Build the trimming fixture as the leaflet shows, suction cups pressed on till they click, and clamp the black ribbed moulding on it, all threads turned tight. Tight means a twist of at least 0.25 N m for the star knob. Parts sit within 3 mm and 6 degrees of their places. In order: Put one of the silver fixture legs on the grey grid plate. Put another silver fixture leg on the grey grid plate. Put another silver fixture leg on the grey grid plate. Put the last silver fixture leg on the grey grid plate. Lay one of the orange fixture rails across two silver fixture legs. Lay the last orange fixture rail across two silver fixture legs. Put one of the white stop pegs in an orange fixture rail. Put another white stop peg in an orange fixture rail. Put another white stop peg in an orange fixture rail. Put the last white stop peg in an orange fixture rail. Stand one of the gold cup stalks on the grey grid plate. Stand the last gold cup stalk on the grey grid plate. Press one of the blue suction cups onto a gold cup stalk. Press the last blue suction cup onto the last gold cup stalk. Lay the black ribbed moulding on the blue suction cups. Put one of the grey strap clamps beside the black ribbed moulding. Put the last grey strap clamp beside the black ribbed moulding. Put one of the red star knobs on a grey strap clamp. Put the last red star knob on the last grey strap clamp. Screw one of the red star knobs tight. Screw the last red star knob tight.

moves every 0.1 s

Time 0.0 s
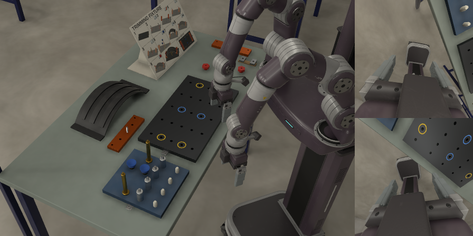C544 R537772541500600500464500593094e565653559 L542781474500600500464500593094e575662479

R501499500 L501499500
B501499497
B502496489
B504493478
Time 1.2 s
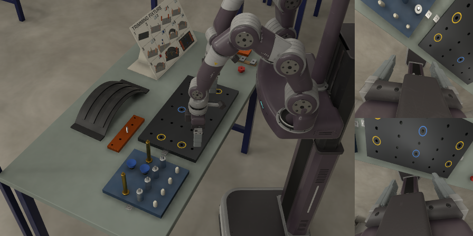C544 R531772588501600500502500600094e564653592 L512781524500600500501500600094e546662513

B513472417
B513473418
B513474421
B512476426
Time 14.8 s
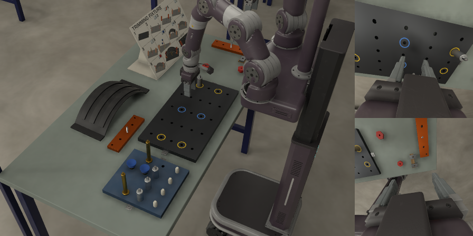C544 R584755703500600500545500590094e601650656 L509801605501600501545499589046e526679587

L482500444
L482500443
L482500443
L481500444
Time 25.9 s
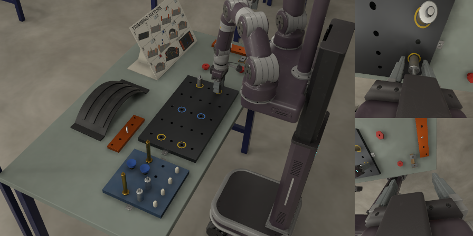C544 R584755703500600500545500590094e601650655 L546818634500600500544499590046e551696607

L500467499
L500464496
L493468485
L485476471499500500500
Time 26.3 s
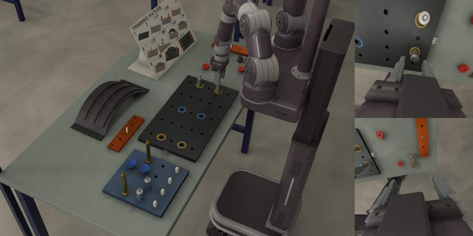C544 R584755703500600500545500590094e601650655 L545804632500600501544499590046e552684602

L478487458
L475495451
L473500447
L473500447
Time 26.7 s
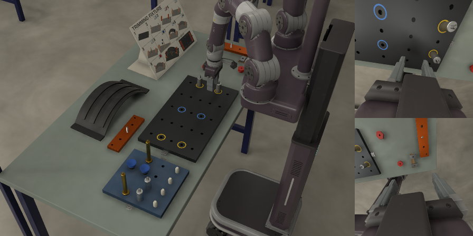C544 R584755703500600500545500590094e601650656 L534801614501600501544499590046e543677593

L473500447
L473500447
L472500447
L472500447
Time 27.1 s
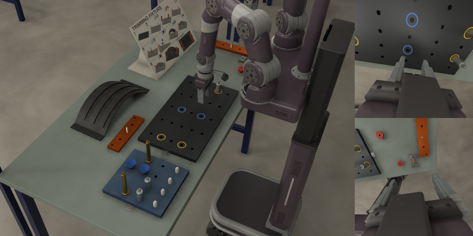C544 R584755703500600500545500590094e601650656 L524801595501600501544499590046e532675581

L473500446
Re500499500 L473500446e476500460
L473500447e478501458
L472500447e480501457
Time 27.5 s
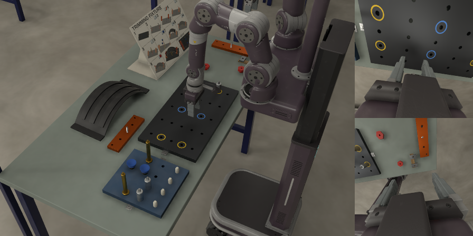C544 R584755703500600500545500590094e601650656 L512801572500600500544500590046e522675565

Re500499499 L472500447e483502456
L472500446
L473500446
L473500446
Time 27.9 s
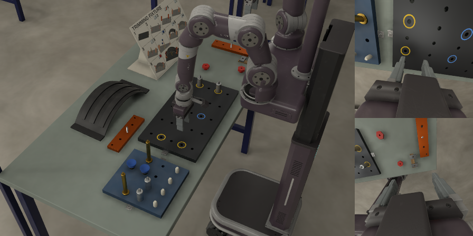C544 R584755703500600500545500590094e601650656 L500801551501600501544499590046e515676547

L473500446
L473500446
L473500447
L473499447
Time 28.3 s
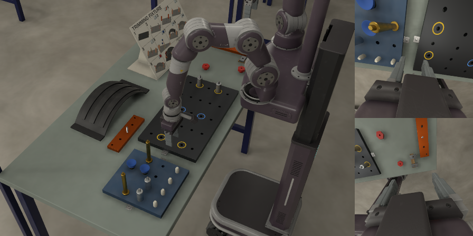C544 R584755703500600500545500590094e601650656 L490801532501600501544498590046e512678531

L473499447
L473500447
L473500447
L474500447
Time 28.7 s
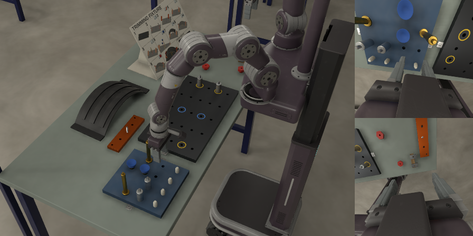C544 R584755703500600500545500590094e601650656 L477801509501600501544499590046e509683518

L475500451
L478501456
L485505468
L491509481
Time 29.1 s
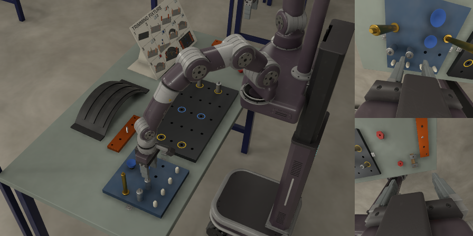C544 R584755702500600500545500590094e601650656 L468802491501600501544499590046e507691509

L497508492
hold
hold
L501499500499500500500
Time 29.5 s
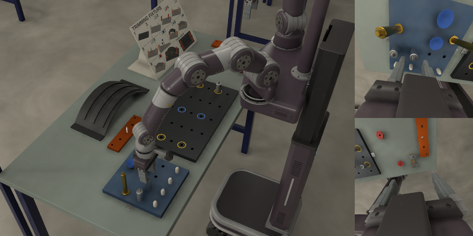C544 R584755703500600500545500590094e601650656 L467805489500600501544499590046e507693508

hold
hold
hold
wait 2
L502498501
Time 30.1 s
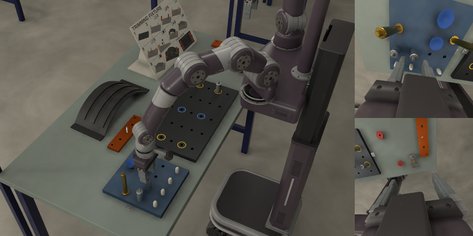C544 R584755703500600500545500590094e601650656 L467805489500600500544500590046e506693508

hold
hold
hold
L500509501
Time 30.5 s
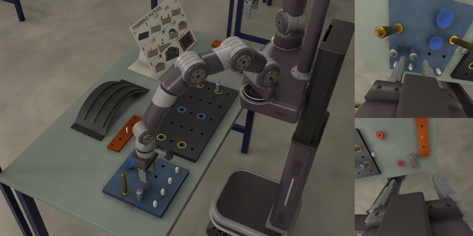C544 R584755703500600500545500590094e601650656 L467804490500600500544500590046e507693508

L500519501
L501526501
L500527500500500501500
L501524500
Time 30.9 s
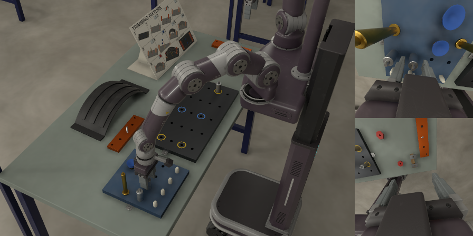C544 R584755703500600500545500590094e601650656 L466816490500600500544500590046e504701507

L501518500
L501509500
hold
hold
L502499501500500500467
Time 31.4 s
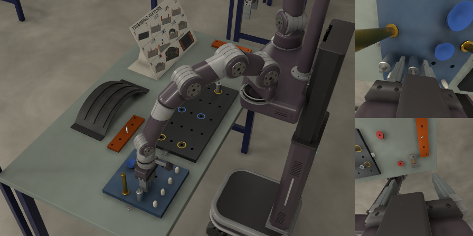C544 R584755703500600500545500590094e601650656 L466819490500600500544500590046e504705507

hold
L501499500
hold
hold
hold
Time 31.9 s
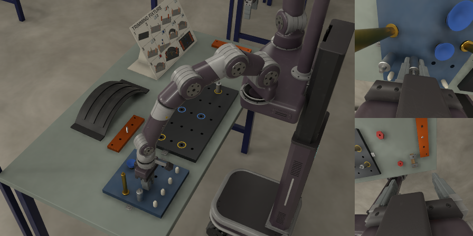C544 R584755702500600500545500590094e601650656 L466819490500600500544500590024e504705507

L501487500
L502475503
L508472515
L514477530
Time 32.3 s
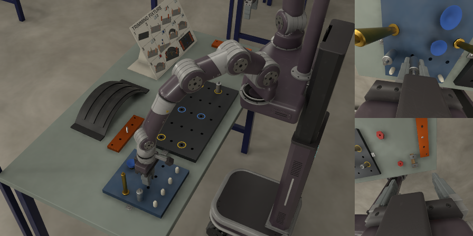C544 R584755702500600500545500590094e601650656 L467812492500600500544500590024e505698509

L518486543
L519494551
L516499556
L512500558
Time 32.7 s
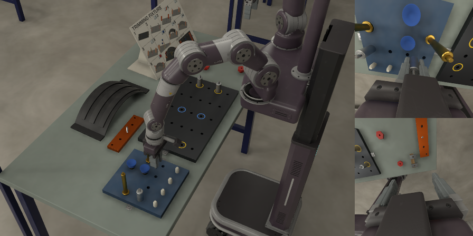C544 R584755703500600500545500590094e601650656 L474809512500600499544501590024e506690520

L508500558
L505499558
L503499558
L502500558
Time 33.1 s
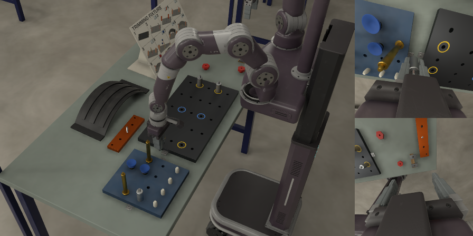C544 R584755703500600500545500590094e601650656 L477809533500600499544501590024e505688536

L501500555
L501500549
L501505534
L501509520
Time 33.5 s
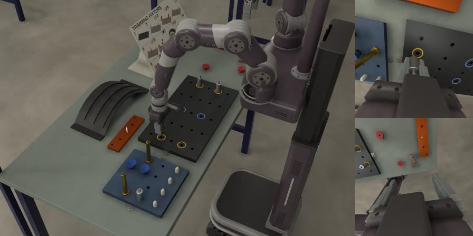C544 R584755703500600500545500590094e601650656 L477810555500600499544501590024e505689550

L500508509
hold
hold
hold
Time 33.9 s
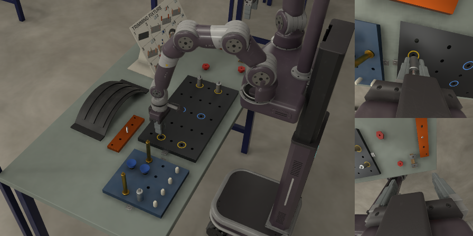C544 R584755703500600500545500590094e601650656 L477812557500600500544500590024e504691551

hold
hold
L501499499
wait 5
L500499499
hold
hold
hold
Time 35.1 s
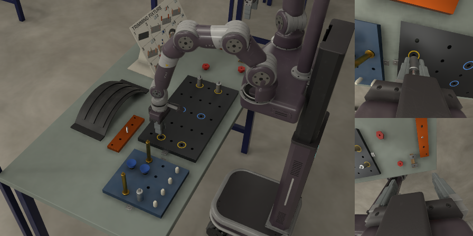C544 R584755703500600500545500590094e601650656 L477812557500600500544500590024e504691551

L501503499
L501507499
L501508499
L501506499
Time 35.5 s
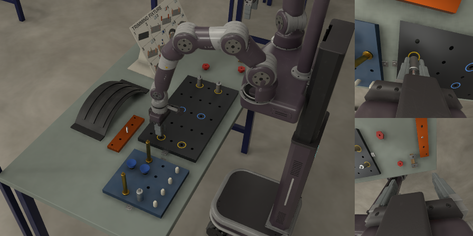C544 R584755703500600500545500590094e601650656 L477815557500600500544500590024e503693551

L501505499
L501504499
hold
hold
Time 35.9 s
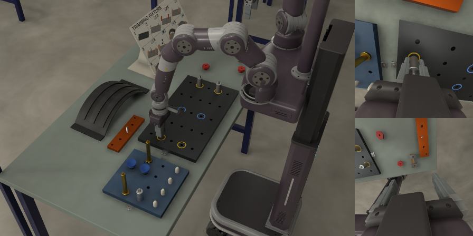C544 R584755703500600500545500590094e601650656 L477817557500600500544500590024e503695551

hold
L500505499
L500509499
L500507499
L500502499500500501522
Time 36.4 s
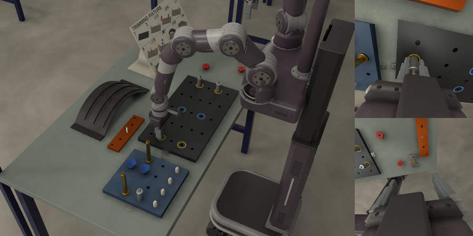C544 R584755703500600500545500590094e601650656 L477819557501600500544500590024e502697551

hold
L501500499500500500500
hold
L501498500
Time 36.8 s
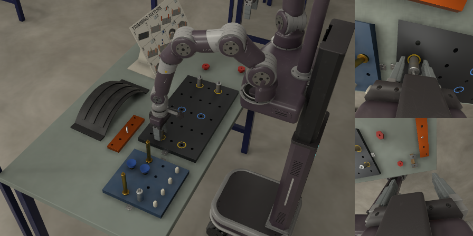C544 R584755703500600500545500590094e601650656 L477820557500600500544500590046e502697551

L501488500
L501477499
L500469499
L501466498
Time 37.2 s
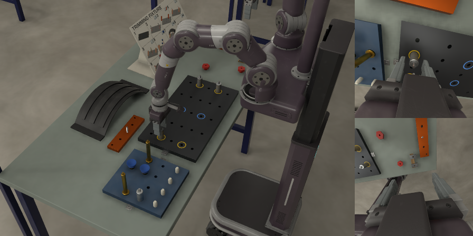C544 R584755703500600500545500590094e601650656 L477810557500600500544500590046e504690551

L502468488
L503474476
L504485461
L505494451
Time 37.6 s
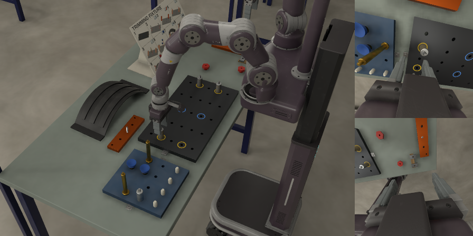C544 R584755703500600500545500590094e601650656 L478801546500600500545500590046e508681544

L504499445
L502500444
L498500445
L494500445
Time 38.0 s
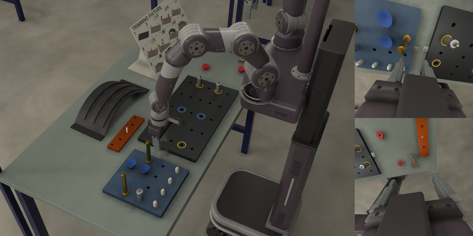C544 R584755703500600500545500590094e601650656 L478801523500600501544499590046e509681529

L489499446
L486500446
L483500447
L481500448
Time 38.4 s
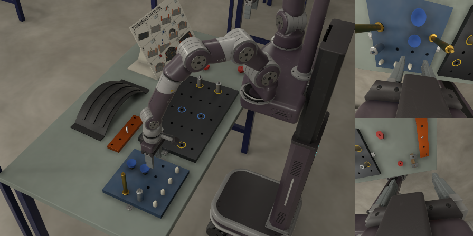C544 R584755703500600500545500590094e601650656 L472801504500600501544499590046e508685516

L480499449
L479499450
L481500454
L484501460
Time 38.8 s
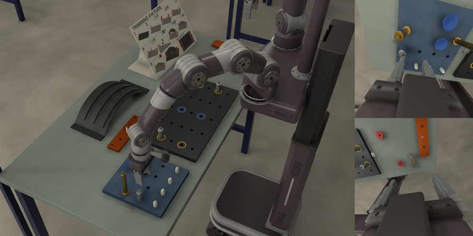C544 R584755702500600500545500590094e601650656 L463801483501600501545499589046e507694505

L489505472
L493509483
L497508493
hold
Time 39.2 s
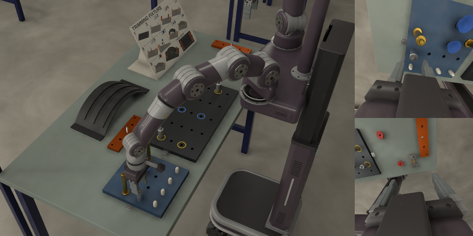C544 R584755702500600500545500590094e601650656 L460805476500600501545499590046e505701501

hold
hold
hold
hold
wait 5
